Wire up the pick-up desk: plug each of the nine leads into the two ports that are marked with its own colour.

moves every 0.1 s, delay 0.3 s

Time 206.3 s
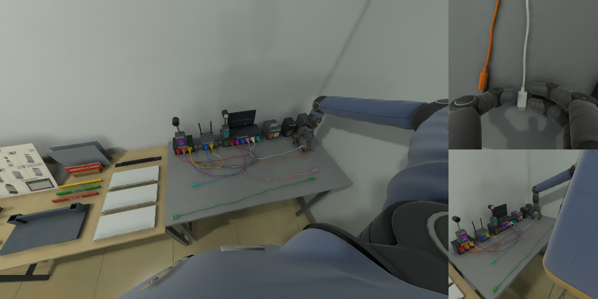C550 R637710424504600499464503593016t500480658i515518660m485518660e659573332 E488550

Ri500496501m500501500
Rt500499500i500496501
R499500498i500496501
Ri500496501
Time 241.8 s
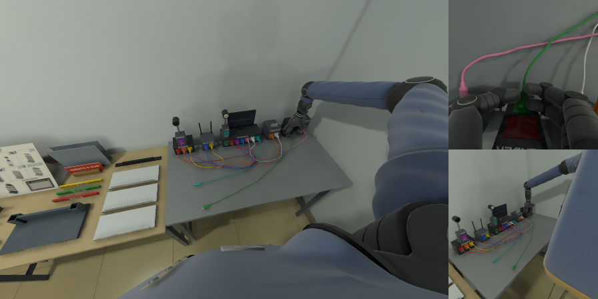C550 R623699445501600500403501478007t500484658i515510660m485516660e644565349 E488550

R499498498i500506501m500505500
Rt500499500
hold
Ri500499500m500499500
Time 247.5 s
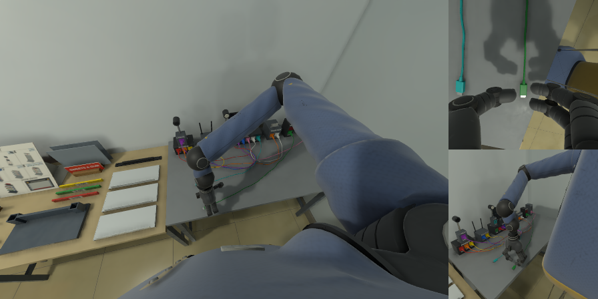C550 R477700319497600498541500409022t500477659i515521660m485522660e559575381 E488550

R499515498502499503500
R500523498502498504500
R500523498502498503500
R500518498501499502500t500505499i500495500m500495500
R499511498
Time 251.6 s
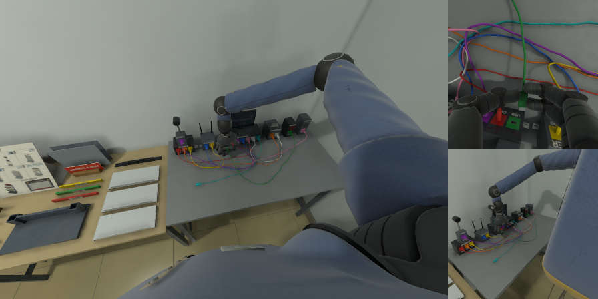C550 R506693403510599508404512474007t500484658i515510660m485516660e592558377 E488550

R496507512
R497503506
hold
hold
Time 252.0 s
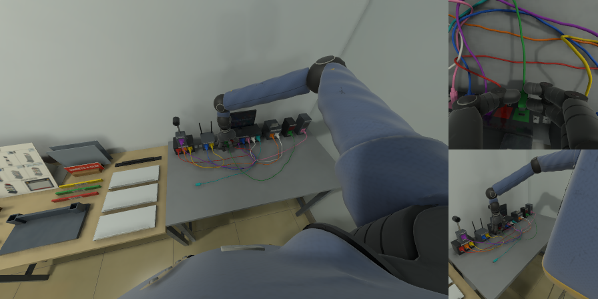C550 R506697414511599508403512478007t500484658i515510660m485516660e588561378 E488550

hold
hold
hold
R499500502500501502500
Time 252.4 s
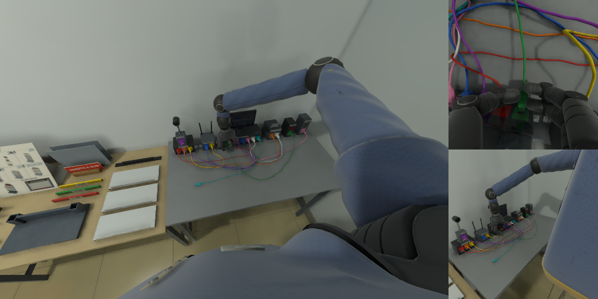C550 R505698415511599508403512478007t500484658i515510660m485516660e587562378 E488550

R499501505500502503500
R499501506
R498500506
R498499505
R498498504500500500500
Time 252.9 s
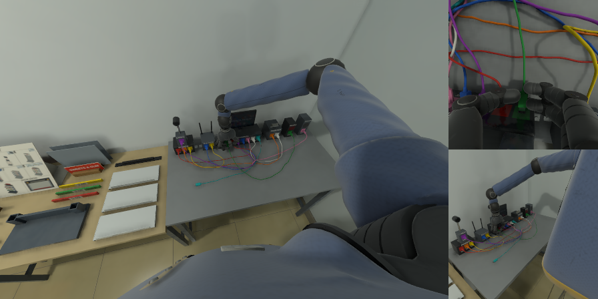C550 R505699417508599508403510479007t500484658i515510660m485516660e588563378 E488550

hold
hold
R498498504
R498496506
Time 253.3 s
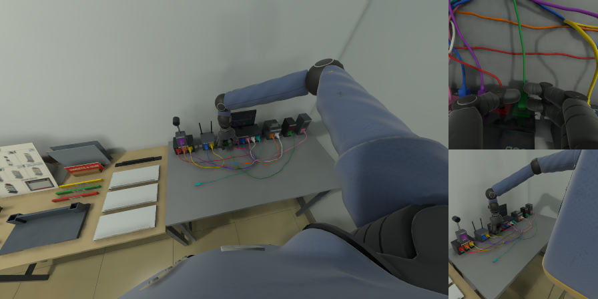C550 R505699418508599508403510479007t500484658i515510660m485516660e588563379 E488550

R497496508
R497497510
R496497511t500521487i500482489m500481490
R497498510
hold
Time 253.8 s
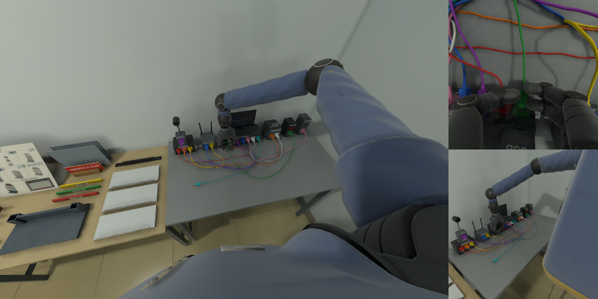C550 R505699419508599508403510479007t500484658i515510661m485516660e587563379 E488550

hold
hold
R499498502t500519488i500483489m500482491
R499498500t500509494i500494493m500491495
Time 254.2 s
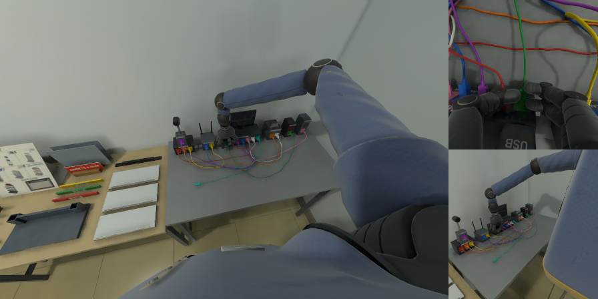C550 R504699421508599508403510479007t500484659i515510662m485516661e586563379 E488550

R499498499t500498498i500506497m500502498
Rt500493500i500511498m500505499
Rt500492501i500512499m500506500
Rm500506501
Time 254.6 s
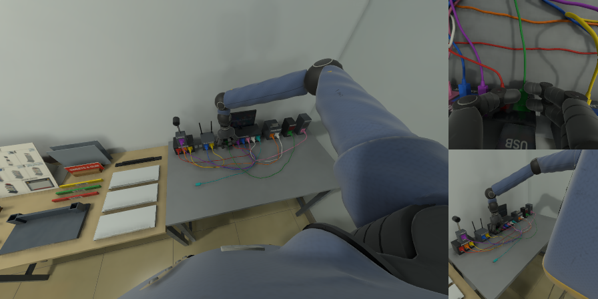C550 R505699421508599508403510479007t500484658i515511661m485516661e587563379 E488550

Rt500498501i500503501m500505501
Rm500504500
Rm500503501
R500500498500500499500i500499500e496498501
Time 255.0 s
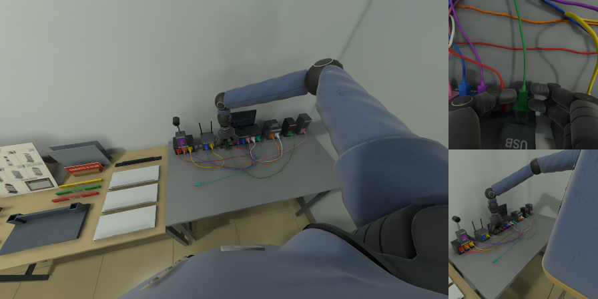C550 R504698420508599508403510479022t500477659i515522660m485521660e587563378 E488550

R500501496500500497500e491499502
R501502492501500495500
R501503490501501494500m500498500
R502503491501501495500
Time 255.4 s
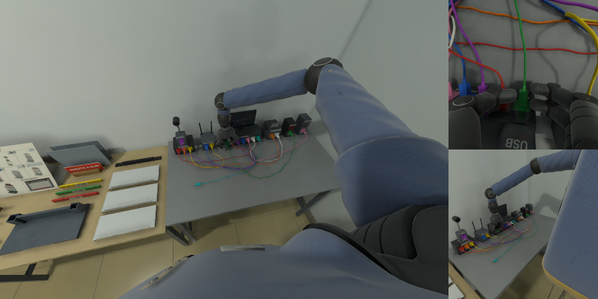C550 R505698420509599509403511479023t500477659i515522660m485524660e586562379 E488550

R501502494501500496500
hold
hold
hold
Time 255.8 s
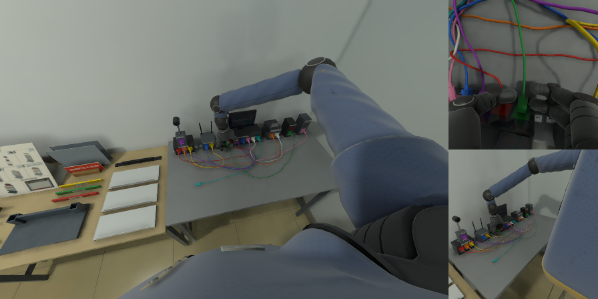C550 R506700417516598510404518480022t500477659i515521660m485522660e582563380 E488550

Rt500505500i500495500m500495500
hold
Ri500495500m500495500
Rt500504500i500495500m500498500
Ri500495500m500500499
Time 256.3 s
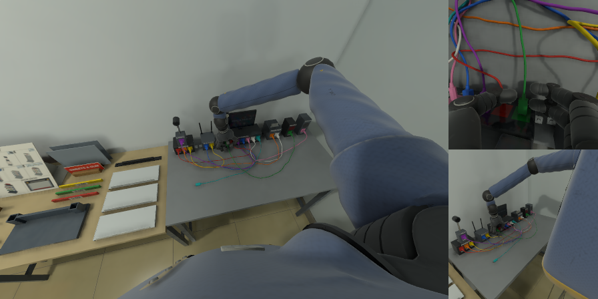C550 R506700417517598510404519480018t500479659i515520660m485520660e580563380 E488550

Rt500503500i500495500
Rt500498499i500495499
Ri500495500
Ri500495500
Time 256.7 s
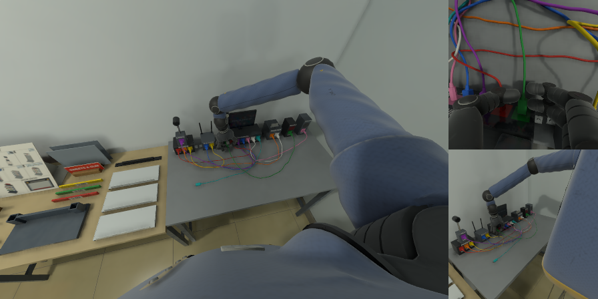C550 R506700417517598510404519480010t500483659i515514660m485518661e580563380 E488550

Ri500495500
Ri500494499
Rt500501500i500497499
Rt500509496i500494496m500494497
